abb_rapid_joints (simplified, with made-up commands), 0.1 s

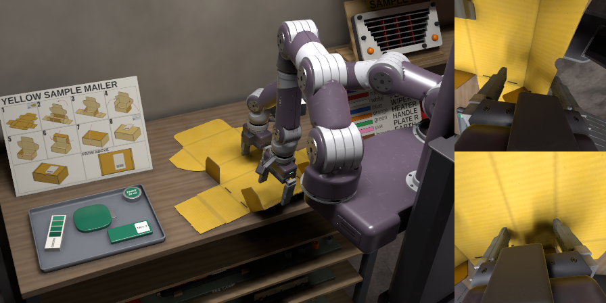R joints -23 83 17 32 0 48 -70, 549 15 865, 0 0 -100, 100 4 0, 93. L joints -20 44 30 112 13 -12 -81, 347 98 919, 11 1 -99, -99 -5 -11, 94. Torso joints 865. Base. Camera -667 990 2050, 65 -46 -60, -56 -83 3
T_ROB_R: MoveAbsJ [-22.5,83.3,16.9,32.2,0.0,47.7,-69.9], v10, fine, tool0;
T_ROB_R: g_MoveTo 93.2;
T_ROB_L: MoveAbsJ [-19.6,43.6,30.5,111.7,12.9,-12.1,-80.6], v10, fine, tool0;
T_ROB_L: g_MoveTo 94.0;
Set_torso [865.1];
Set_base [0.0,0.0,0.0];

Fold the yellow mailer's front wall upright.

T_ROB_R: MoveAbsJ [-22.7,84.3,17.1,31.8,-0.3,46.8,-69.9], v80, fine, tool0;
T_ROB_R: g_MoveTo 93.6;
T_ROB_L: MoveAbsJ [-18.4,43.5,26.7,111.6,18.9,-11.6,-87.3], v200, fine, tool0;
T_ROB_L: g_MoveTo 93.9;
Set_torso [864.3];
Set_base [0.0,0.1,0.0];
